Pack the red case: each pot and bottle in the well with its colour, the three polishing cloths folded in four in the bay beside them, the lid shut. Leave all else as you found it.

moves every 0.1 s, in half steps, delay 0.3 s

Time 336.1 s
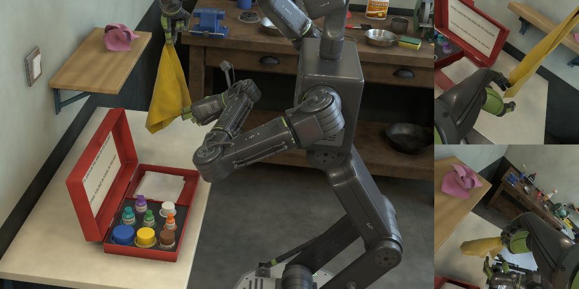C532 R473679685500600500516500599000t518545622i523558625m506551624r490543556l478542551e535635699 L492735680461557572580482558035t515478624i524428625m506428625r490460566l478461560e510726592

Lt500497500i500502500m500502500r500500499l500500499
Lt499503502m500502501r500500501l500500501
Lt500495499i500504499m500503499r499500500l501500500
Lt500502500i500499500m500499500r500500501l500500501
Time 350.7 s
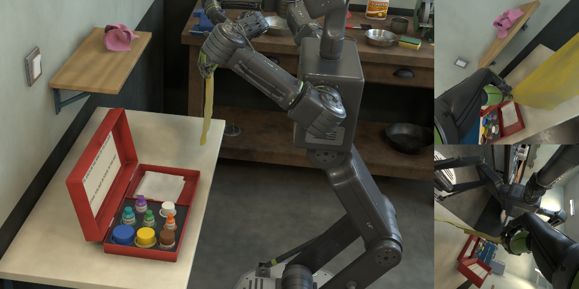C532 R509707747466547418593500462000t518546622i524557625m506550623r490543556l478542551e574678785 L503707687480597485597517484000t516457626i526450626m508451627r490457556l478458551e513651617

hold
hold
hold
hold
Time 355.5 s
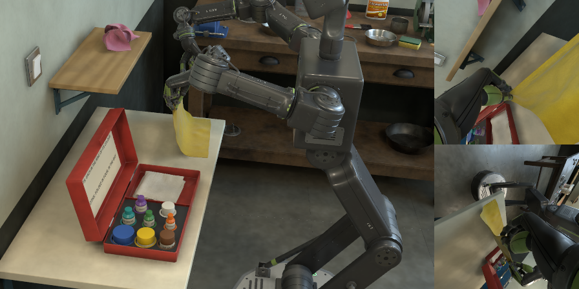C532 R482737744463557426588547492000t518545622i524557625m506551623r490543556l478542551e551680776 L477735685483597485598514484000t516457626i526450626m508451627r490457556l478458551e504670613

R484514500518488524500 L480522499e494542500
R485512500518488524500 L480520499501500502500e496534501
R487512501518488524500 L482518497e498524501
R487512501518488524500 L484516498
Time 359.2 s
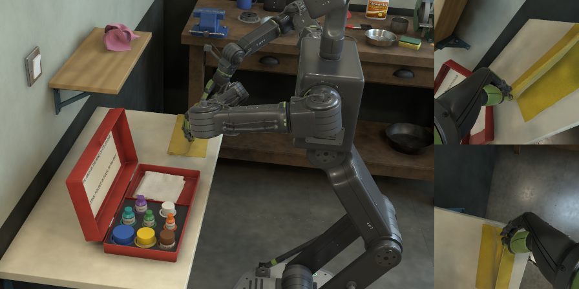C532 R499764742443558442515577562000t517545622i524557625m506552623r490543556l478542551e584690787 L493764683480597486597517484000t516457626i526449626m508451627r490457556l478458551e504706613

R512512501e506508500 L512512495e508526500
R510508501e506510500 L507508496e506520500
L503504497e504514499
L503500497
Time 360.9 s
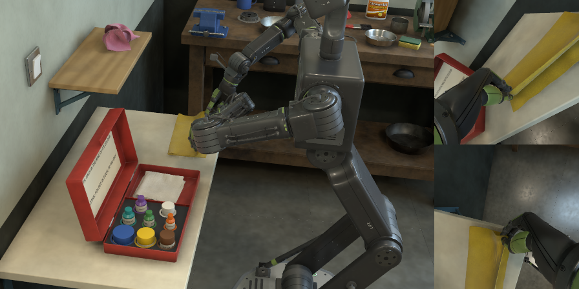C532 R504772742443558442516577562000t517545622i524557625m506552623r490543556l478542551e587692787 L498772683480597486597518484000t516457626i526449626m508451627r490457556l478458551e507718613

R506502502
hold
L501502496
hold
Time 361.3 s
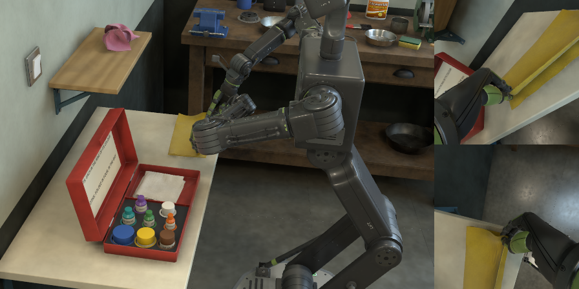C532 R506773741443558442516577562000t517545622i524557625m506552623r490543556l478542551e587692787 L499774682480597486597517484000t516457626i526449626m508451626r490457556l478458551e507719613

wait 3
Rt500509496i498492497m500496498r500499502l500499501 Lt501481492i495509496m497509494r500501502l500501501
Rt499499500i499497499m500501500r500499504l500499503 L503500497t500495497i498501499m498500497r500501503l501501503
Rt498493502i499500500m500504502r500497507l501497506 Lt500505499i499495500m500494499r500502508l501502507
R504498501t498492502m500505502r500498507l501498507 Lt500507499i498496499m500493500r500501505l500501505
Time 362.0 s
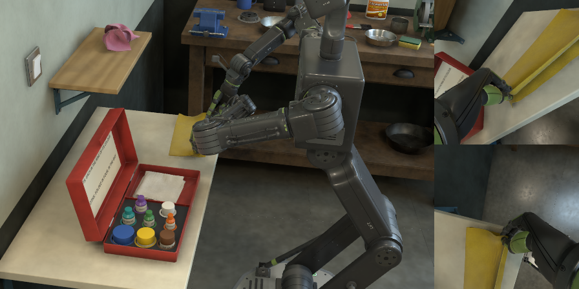C532 R506773741443558442516577562000t517545622i524557625m506552623r490543556l478542551e587692787 L499774682480597486597517484000t516457626i526449626m508451626r490457556l478458551e508719613

Rt498493501m500504501r500499505 L503498497t499507499i498496498m500493500
Rt499497501m500505501 Li499498500m499496500r500500502l500500502
Rr500500502 Lt500501500m500499500
Rt500499500i500502500m500507502 Lt500502500i500498500m500499500r500500502
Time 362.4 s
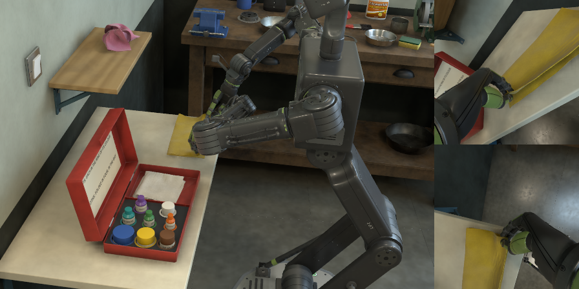C532 R506773742443558442516577562001t515539624i523556625m506554625r490540563l479539557e588692787 L499775682480597485597517484000t515460624i524445626m507446625r490459563l479460556e508720613

R501498498m500508502 L502498499t500501501r500500502l500500501
R501496496t500496500i500504500m500511502 L504498499t500503501i500496500m500497500r500501501
R501496496m500511502 L507496498r500501501
R501496496t500495500i500505500m500513502 L507496498t500504500i500496500m500495500
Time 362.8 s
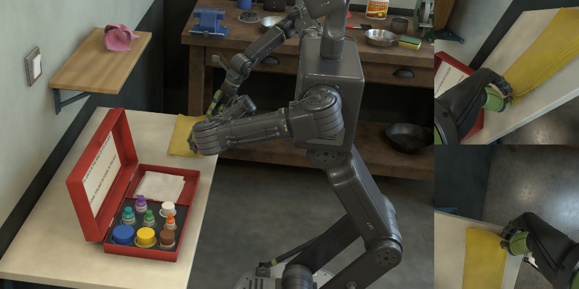C532 R506773742443558442516577562005t515536625i523557625m506555624r490540566l479539559e588692787 L499775682480597485597517484007t515464624i523443625m506442625r490459565l478460558e508720613

R503498497m500513502 L507498498
R503498495t501496500i500505500m500514502 L507498498t500505500i500496500m500495500e504510499
R503498495m501514502 L507498498m500497500e504512499
R503498495t500496500i500504500m501515502 L507496498t500505500i500495500m500496500
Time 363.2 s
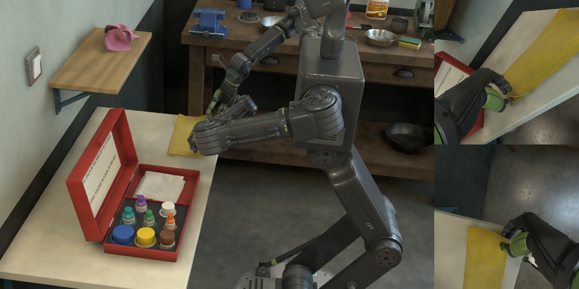C532 R506772741443558442516577562014t514532625i523561625m506561624r490540566l479539559e587692787 L500774682480597485597517484015t515468625i523438625m506438625r490460566l478460559e508720613

R503498497m500514502 L507496498
R501498498500500500500t500495500i500504500m500516501 L507496498t500505500i500495500m500496500
R501500496m500514501 L507498498
R503500497t500496500i500504500m500514501 L507498498m500498500
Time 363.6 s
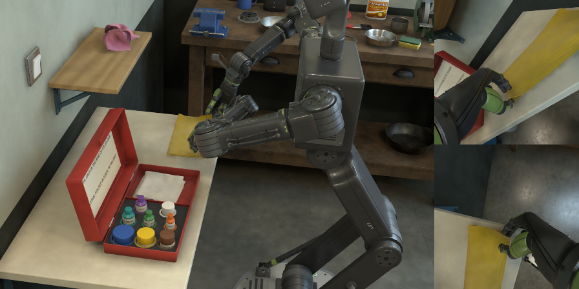C532 R506771740443558442516577562024t515528624i523567625m506567625r490540566l479539559e587692787 L501774682480597486597517484024t515473625i523434625m506433625r490460566l478460559e508721613

R503500497 L507496498m500499500
R503498497t500497500i500503500m499510501 L505494495
R504498501 L506490493
R504498507t500497500i500502500 L506486493
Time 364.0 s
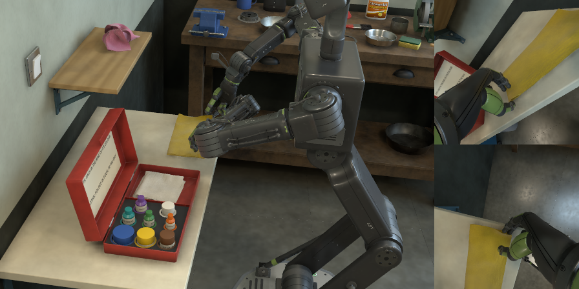C532 R506770740443559442516577562036t515523624i523571625m507576625r490540566l479539559e587692787 L503774682480597485597517484033t515477625i523429625m506429625r490460566l478460559e508722613

R505498514 L506482493
R504498516t500497500i500502500 L505480491
R504498518m500505501 L505480491
R504496518t500497500i500504500m500505501 L505478491m500499500
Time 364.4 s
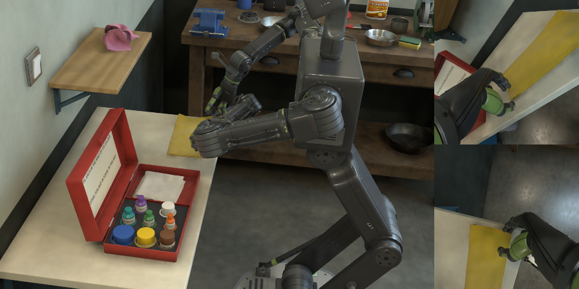C532 R506770740443559442516577562042t515520624i523574625m506580625r490540566l479539559e588692787 L503773681480597486597517483034t515477625i523429625m506429625r490460566l478460559e508721613

R504494518m500502500 L505476491
R502492517500498500500t500495500i500505500m500498499 L505476489502502501500t500501500i500499500m500499500
R500490516498496499500m500496499 L506472487502506499500
R498486514498496499500t501495500i500505500m500499500 L506466485502508499500t501502500i500498500m500499500e490478483
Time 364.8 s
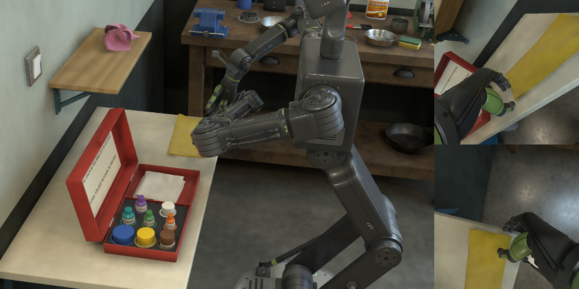C532 R506770744443558442516577562049t515517624i523577625m506585626r490540566l479539559e591692787 L504768679480597486597517484034t515478625i523429625m506429625r490460566l478460559e507720612

R494484513498494499500 L504462485502512499500e487472478
R492480512496492501500t500495500i500505500m500504500 L504458485503514497500m500499500
R491480512494490500500t500496500 L505456483503514497500t500501500m500499500
R491478512496490499500t500495500i500504500m500505500 L505456483505516497500t500501500i500499500m500499500
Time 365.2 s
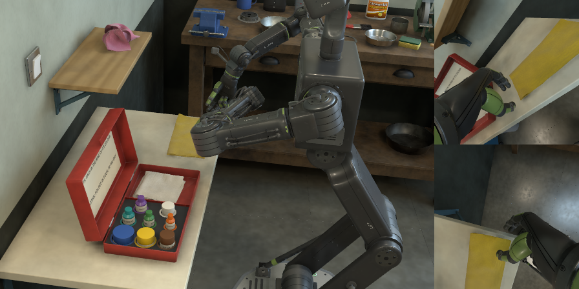C532 R506768748445558440515578561056t515512624i523582625m506583625r490540566l479539559e594692787 L505762677480597487597517480036t515478625i523428625m506428625r490460566l478460559e506717608

R491478510496490499500i500503500 L505456483505516497500m500499500
R491478510496490501500 L505458481505516497500
R493480511496492501500 L505462483503514497500
R496484507496494499500t500499500 L504468486503512497500
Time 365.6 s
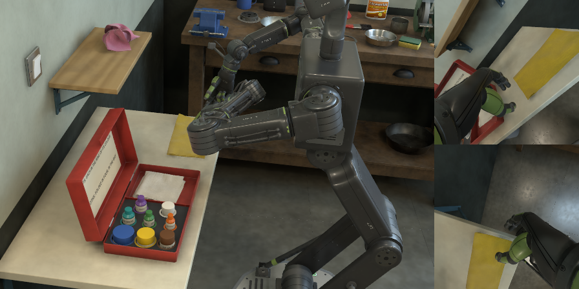C532 R504764751449556435511580560066t515507624i524587625m506587625r490540566l479539559e595692787 L506754674481598492594516470039t515480625i523426625m506426625r490460566l478460559e504712601

R497486505496496499500 L503476490502508499500e496480482
R497490503498496501500 L502484492501504498500
L501490496501502498500
hold
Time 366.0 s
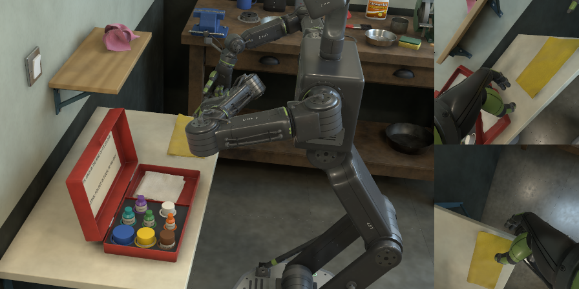C532 R502760753453554430508582557069t515505624i524589625m506589625r490540566l479539559e595692787 L506746671483599497591514461040t515480625i523426625m506426625r490460566l478460559e503708594

hold
hold
hold
hold
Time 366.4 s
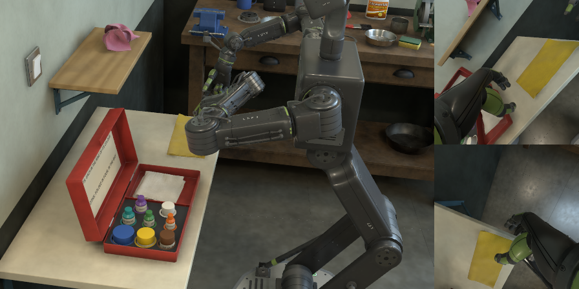C532 R502759754454553428506582556070t515504624i524589625m506589625r490540566l479539559e595692787 L506744671484599498590513459040t515480625i523426625m506426625r490460566l478460559e502705592

R502498494 L502498494
hold
R502496494
R501496496
hold
Rt500497500i500504500m500503500
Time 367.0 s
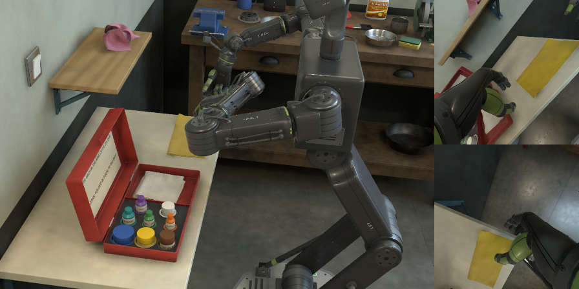C532 R502759754454553428506582557070t515504624i524589625m506589625r490540566l479539559e595692787 L506744670484599498590513459040t515480625i523426625m506426625r490460566l478460559e502706592

R501500498 L498496493500502500500
R499504498502498499500t500496500i500504500m500504500 L493492488
R495508497502496499500t500495500i500504500m500505500 L487488478502506501500
R492512498502496499500t500495500i500504500m500505500 L482484468502508499500
R490518497502494499500t500495500i500505500m500505500 L476478460503510497500
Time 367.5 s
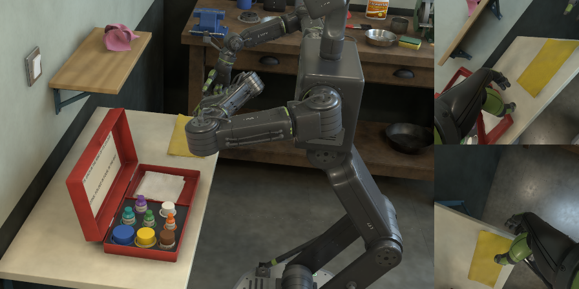C532 R501760753454553428506582557076t515502625i524593625m506592625r490540566l479539559e594692787 L506744670484599498590513458040t515480625i523426625m506426625r490460566l478460559e502705591

R488522497502492499500t500496500i500505500m500505500 L473474455501512496500
R488522499502492499500t500495500i500505500m500505500 L469472452501514496500
R488522499504492501500t500496499i500504500m500505500 L470472450503514497500
R488524497504492501500t500496499i500504499m500505500 L475474446503512497500
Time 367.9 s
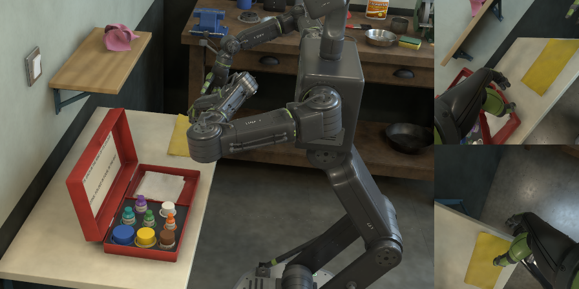C532 R499764753458555427505581558088t515495624i524599625m506598626r490540566l479539559e590692787 L501740663486599500587513453040t515480625i523426625m506426625r490460566l478460559e504703580

R486524496502492499500 L478478442501512496500e536480419
R489522495502492499500e466496497 L482480435501514496500e546482421
R491522494504494499500 L488482430503512497500e555484418
R492520490 L493484426502512499500
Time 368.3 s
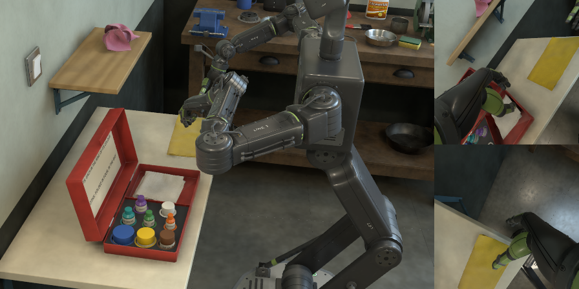C532 R496769753463556426501580560096t515490624i524604625m506605626r490540566l479539559e584692787 L495735653489599503583511445040t515480625i523426625m506426625r490460566l478460559e510700563

R497522489502498499500 L494486422501512498500
R497518487 L496486422501512498500
R500518484502500501500 L498486423501512498500
R500520484504500501500 L502488422501510498500
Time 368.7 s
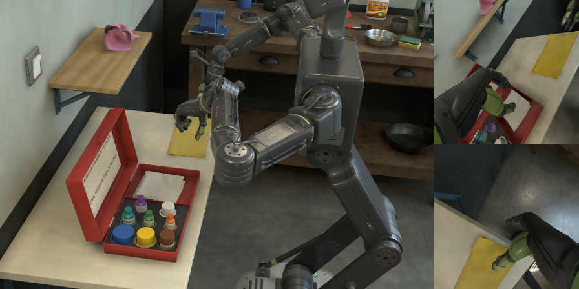C532 R494774752466558426500579561096t515489623i524603625m506605626r490540566l479539559e578691786 L493732640491599505578510438040t515480625i523426625m506426625r490460566l478460559e521696546

R500518484i500502499 L506490423501508498500
R498518483502500501500 L513492423
R500518485 L517494422
R501516490502500501500 L521494423
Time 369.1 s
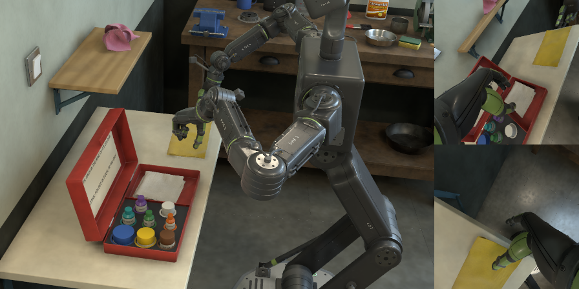C532 R494779749467559427499578563096t515489623i524603625m506606626r490540566l479539559e575692786 L492729622493600506572509431040t515480625i523426625m506426625r490460566l478460559e537694532

R500514494 L523494423
R501514496 L523494423
R502512499 L521494423
R502510501 L521496423
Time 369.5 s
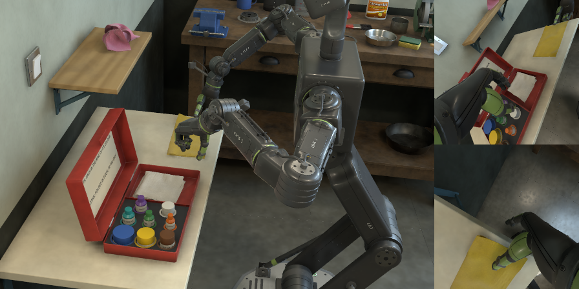C532 R494783746466560427499577564096t515489623i523601626m506606626r490540566l479539559e571693785 L496728605494600506571509430040t515480625i523426625m506426625r490460566l478460559e556691523

R502510501 L523496423e578492494
R502510499 L520496433
R502508499 L515494444
R500504500 L513496458
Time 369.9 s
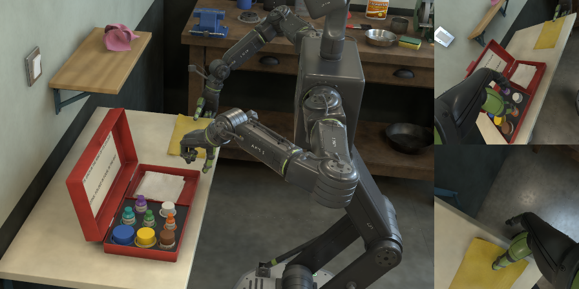C532 R494786746466560427499577564096t515489623i523601626m506606626r490540566l479539559e570694784 L500727589494600506571509430040t515480625i523426625m506426625r490460566l478460559e575688520

R500502500 L510498472
L504498486
L501498496
R500500500
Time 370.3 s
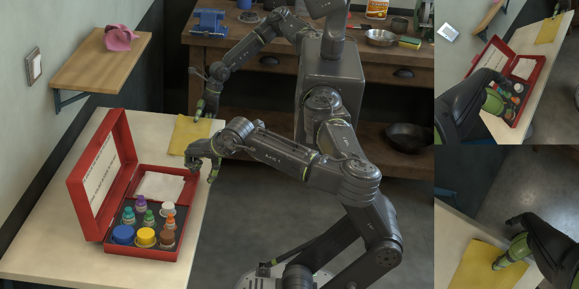C532 R494788745466560427499577564096t515488623i523601626m506606626r490540566l479539559e569695784 L503726579493600507571509430040t515480625i523426625m506426625r490460566l478460559e587687520

hold
Rt500502501
hold
R499500502
Rt501503501 L499500502
R499500502
hold
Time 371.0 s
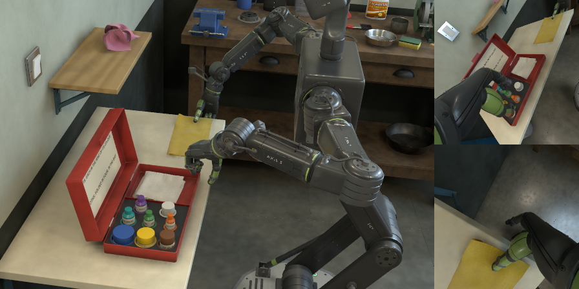C532 R494788745466560427499577564096t515487623i523601626m506606626r490540566l479539559e569695784 L503726577494600506571509430040t515480625i523426625m506426625r490460566l478460559e588687520

Rt500504502 L502498501
hold
hold
R501500502t499505502
R501500504498500499500
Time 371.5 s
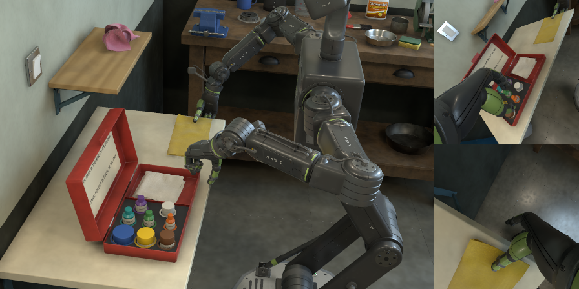C532 R493788746466560427499577564096t516487623i523601626m506606626r490540566l479539559e569695784 L503727577494600506571509430040t515480625i523426625m506426625r490460566l478460559e588687520

R502502507496500499500
R504504509496500499500t499505501
R504504509496500501500
R503504511494500500500
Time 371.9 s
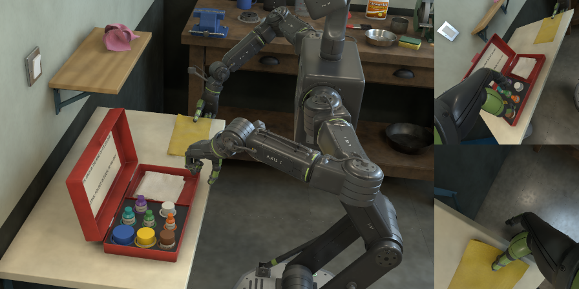C532 R493788746466560427499577563096t516488623i523601626m506606626r490540566l479539559e569696784 L503726577494600506571509430040t515480625i523426625m506426625r490460566l478460559e588687520

R503502511494500500500t499507502
R501502511494500500500t499506502
R503504511494500500500t499504501
R503504511492500500500t499501500
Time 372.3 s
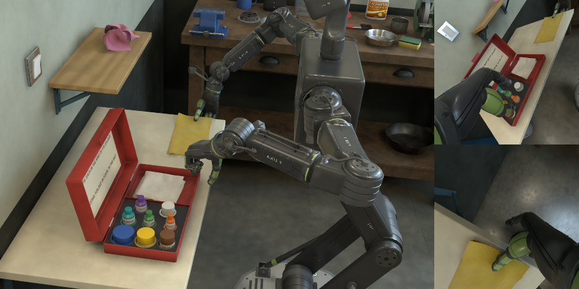C532 R494789748466556424499580560096t515487622i523601626m506606626r490540566l479539559e570696784 L503726577494600506571509430040t515480625i523426625m506426625r490460566l478460559e588687520

R503504511492500500500t499499500
R501504511494500500500t499498499
R501504511494500500500
R502502509494500500500
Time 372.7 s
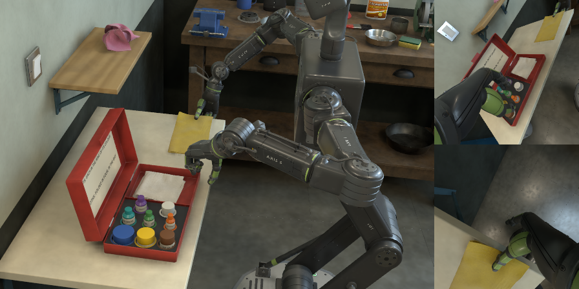C532 R494789750466552422499583555096t515487622i523601626m506606626r490540566l479539559e571697784 L503726577494600506571509430040t515480625i523426625m506426625r490460566l478460559e588687520

R504502509494500500500
R504500509494500500500
R502500509494500500500
R500500506t501502502
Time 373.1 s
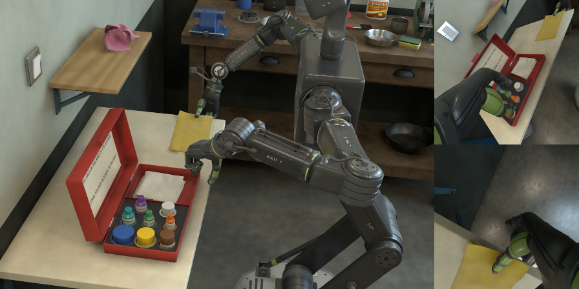C532 R494790752466548419499586552096t514484620i523601626m506606626r490540566l479539559e571699784 L503726577494600506571509430040t515480625i523426625m506426625r490460566l478460559e588687520

R501500504496500499500t501503503
Rt501504502
Rt501504501
hold
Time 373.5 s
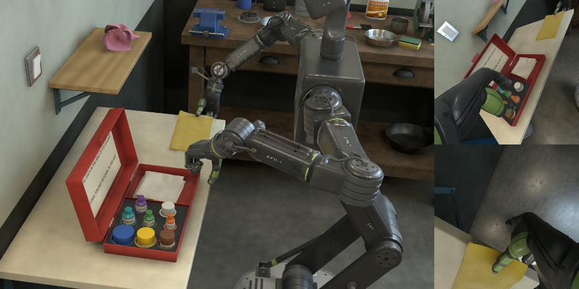C532 R495790754466545417499588548096t514485621i523601626m506606626r490540566l479539559e572700784 L503726577494600506571509430040t515480625i523426625m506426625r490460566l478460559e588687520

Rt500504502
hold
Rt500508503i500502500m500497500
R500498500t500509503
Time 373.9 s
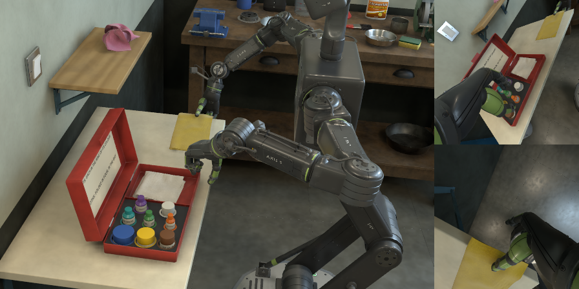C532 R495790754466544417500589546096t515486622i523601626m506606626r490540566l479539559e572700784 L503726577494600506571509430040t515480625i523426625m506426625r490460566l478460559e588687520

R500494500498500499500t500507502i500498500m500496500
R501492498t500504501i501500500m500499500
R501490498496500501500t500508502i500497501m500497500r500500498l500501499
R499486498494500500500t500507501i500496500m500496500r499500500l500501500
R498484499494500500500t500506501i500496500m500496500l500500501
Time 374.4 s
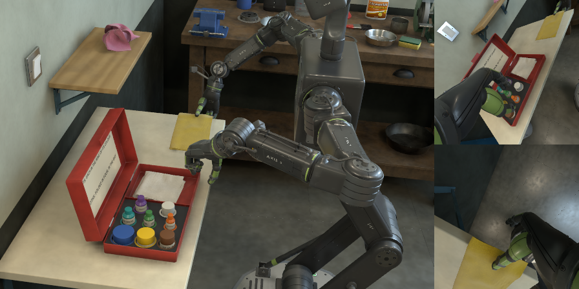C532 R495789754466543416500589546096t515490624i523600626m506602626r490540566l479539559e572700784 L503726577494600506571509430040t515480625i523426625m506426625r490460566l478460559e588687520

R501482498494500500500t500503500m500496500r500500501
R501486498492500500500t500503500i500498500m500496500
R501488498490500499500i500497500m500495500
R501490498489500501500t500502500m500495500
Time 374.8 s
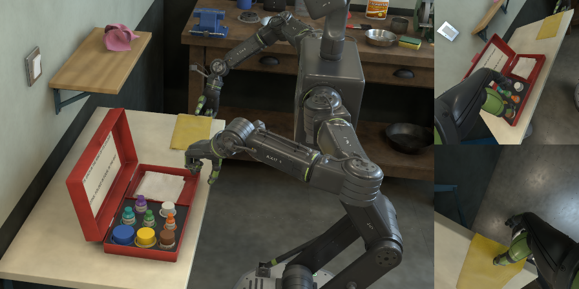C532 R494787753466539414500591542085t515497625i524597626m506598626r490540566l478539560e572700785 L503726577494600506571509430040t515480625i523426625m506426625r490460566l478460559e588687520

R501492498489500501500t500502500i500497500m500495500
R502492499488500499500t500508500i500492500m500495500
R502492499488498499500t500504500i500497500m500495500
R501492498487500501500t500508500i500493500m500495500
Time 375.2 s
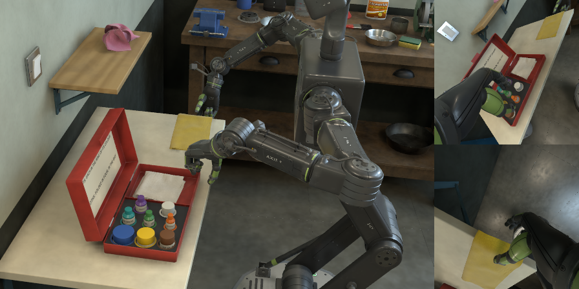C532 R494784753466533412500594535078t515500625i524594626m506592626r490540566l478539560e573700785 L503726577494600506571509430040t515480625i523426625m506426625r490460566l478460559e588687520

R501494498489500501500t500501500i500498500m500495500
R502494499489500501500t500507499i500493499m500495499
R502492499488500499500t500501499i500497499
R501492498490500499500t499502500i500496500m500495500
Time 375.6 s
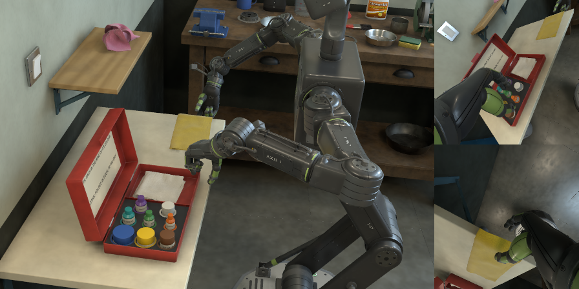C532 R494783753466525409500596527063t515508625i524586626m506585626r490540566l478539560e573701784 L503726577494600506571509430040t515480625i523426625m506426625r490460566l478460559e588687520

R501492498492500500500t499504500i500496500
Ri500495500m500496500
R502494499498500501500t500504500i500495500m500497500
R501494498t500504500i500495500m500495500
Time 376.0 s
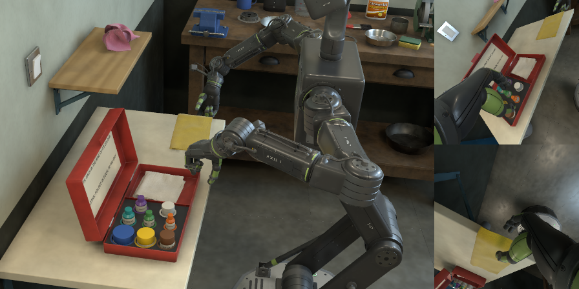C532 R494781752467518407500598519055t515510625i524581625m506580625r490540566l478539560e573703784 L503726577494600506571509430040t515480625i523426625m506426625r490460566l478460559e588687520

R501494498t500504500i500496500
R501494498t500504500i500495500m500495500
R502494499t500504500
R502494499t500505500
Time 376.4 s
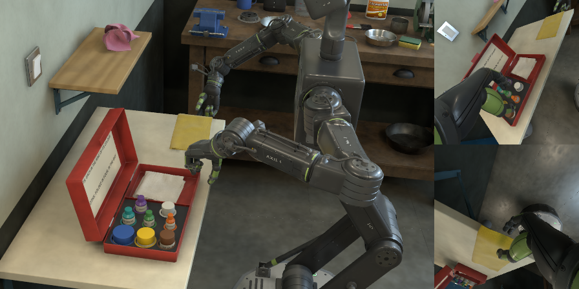C532 R494780752467516407499598517044t515516625i524575625m506574625r490540566l478539560e573703784 L503726577494600506571509430040t515480625i523426625m506426625r490460566l478460559e588687520

R500494500t500503500i500499500
R500494500t501509498i500495499m500496499r500500498l501500498
Rt500503499i500499500m500499500r500500499l500500499
Rt500499500i500501500m500501500r500500501
